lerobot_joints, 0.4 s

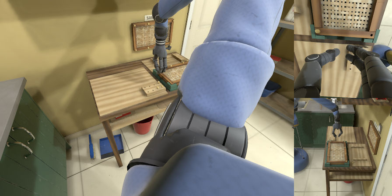R joints 8 131 -45 109 -45 27 -43, 388 -846 114, 1 -1 -100, -81 59 -1, 17, tips 0 -21 177, 15 19 178, -15 19 178. Torso joints 560. Base. Head -63 42. Camera 90 -83 583, 34 -66 -67, -89 -45 0
{"j1.pos": 7.9, "j2.pos": 130.8, "j3.pos": -45.3, "j4.pos": 108.8, "j5.pos": -44.9, "j6.pos": 27.1, "j7.pos": -43.1, "grip.pos": 11, "thumb_x.pos": 0.0, "thumb_y.pos": -20.7, "thumb_z.pos": 176.5, "index_x.pos": 15.2, "index_y.pos": 18.8, "index_z.pos": 178.2, "middle_x.pos": -15.2, "middle_y.pos": 18.8, "middle_z.pos": 178.0, "t1.pos": 560.0, "forward.pos": 0.0, "left.pos": 0.0, "turn_left.pos": 0.0, "pan.pos": -62.9, "tilt.pos": 41.8}

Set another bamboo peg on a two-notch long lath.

{"j1.pos": 12.2, "j2.pos": 133.2, "j3.pos": -46.3, "j4.pos": 120.9, "j5.pos": -44.3, "j6.pos": 22.1, "j7.pos": -36.3, "grip.pos": 11, "thumb_x.pos": 0.0, "thumb_y.pos": -20.7, "thumb_z.pos": 176.9, "index_x.pos": 15.2, "index_y.pos": 18.9, "index_z.pos": 177.9, "middle_x.pos": -15.2, "middle_y.pos": 19.1, "middle_z.pos": 178.1, "t1.pos": 559.1, "forward.pos": 0.0, "left.pos": 0.0, "turn_left.pos": 0.0, "pan.pos": -62.9, "tilt.pos": 41.8}
